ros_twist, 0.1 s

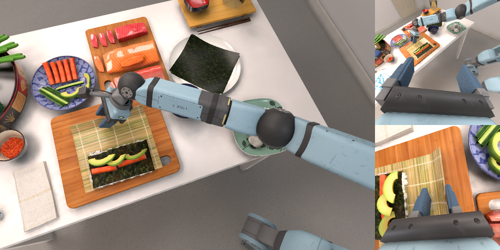R 876 -229 55, 42 50 -76, 71 -70 -8, 34. L 558 222 399, 9 -89 -44, -96 4 -27, 94. Camera 556 -65 802, 9 -33 -94, -90 -43 6

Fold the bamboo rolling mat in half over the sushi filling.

right_twist: {linear: {x: 0.014, y: -0.010, z: -0.007}, angular: {x: 0.00, y: 0.00, z: 0.00}}
right_gripper: {position: 0.014}
left_twist: {linear: {x: 0.000, y: 0.000, z: 0.000}, angular: {x: 0.00, y: 0.00, z: 0.00}}
left_gripper: {position: 0.094}
